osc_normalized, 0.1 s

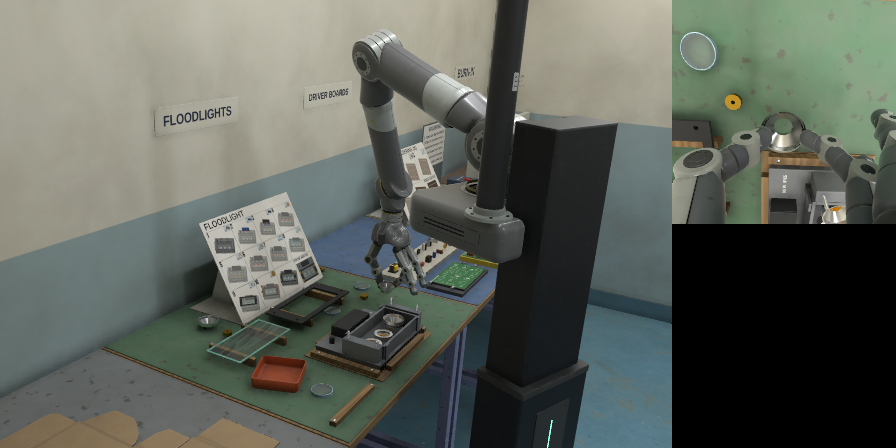R 489 -90 96, 0 0 -100, -92 -40 0, 30, tips 0 -26 176, 30 101 174, 0 28 178, -30 98 175. Base. Camera -852 1114 830, 76 -57 -31, -59 -81 4

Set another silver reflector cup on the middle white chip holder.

[-0.088, 0.106, 0.080, 0.000, 0.000, 0.000, 0.80, 0.000, 0.000, 0.000, 0.000, -0.006, 0.002, 0.000, 0.000, 0.000, 0.000, -0.006, 0.001, 0.000, 0.000, 0.000]
